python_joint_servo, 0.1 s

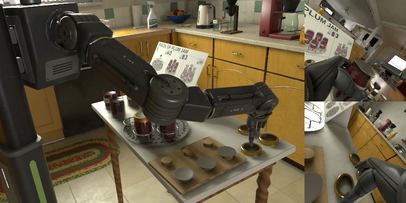R joints -6 61 9 68 93 -58 -56, 425 -573 63, 0 0 -100, 93 37 0, 81, tips 13 -7 104, 18 86 105, 3 86 105, -11 86 102, -23 85 87. L joints 60 31 -86 82 -19 38 160, 461 -65 195, -63 -75 -18, -77 64 -1, 57, tips 13 -2 105, 17 -72 105, 3 -72 106, -12 -74 103, -23 -74 91. Torso joints 730. Base. Camera -354 -848 532, 68 62 -39, 65 -75 -7
right.servo_j([-0.102, 1.073, 0.156, 1.195, 1.621, -1.007, -0.980])
right.gripper.move(0.081)
right.move_thumb(0.013, -0.007, 0.104)
right.move_index(0.018, 0.086, 0.105)
right.move_middle(0.003, 0.086, 0.105)
right.move_ring(-0.011, 0.086, 0.102)
right.move_little(-0.023, 0.085, 0.087)
left.servo_j([1.042, 0.538, -1.500, 1.439, -0.337, 0.669, 2.792])
left.gripper.move(0.057)
left.move_thumb(0.013, -0.002, 0.105)
left.move_index(0.017, -0.072, 0.105)
left.move_middle(0.003, -0.072, 0.106)
left.move_ring(-0.012, -0.074, 0.103)
left.move_little(-0.023, -0.074, 0.091)
torso.move(0.730)
base.move(0.000, 0.000, 0.000)

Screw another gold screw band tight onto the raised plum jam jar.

right.servo_j([-0.102, 1.073, 0.155, 1.195, 1.619, -1.004, -0.979])
left.servo_j([1.044, 0.538, -1.501, 1.441, -0.338, 0.667, 2.794])
left.gripper.move(0.042)
left.move_thumb(0.012, -0.043, 0.100)
left.move_index(0.018, -0.049, 0.102)
left.move_middle(0.003, -0.059, 0.104)
left.move_ring(-0.011, -0.067, 0.102)
left.move_little(-0.023, -0.067, 0.093)
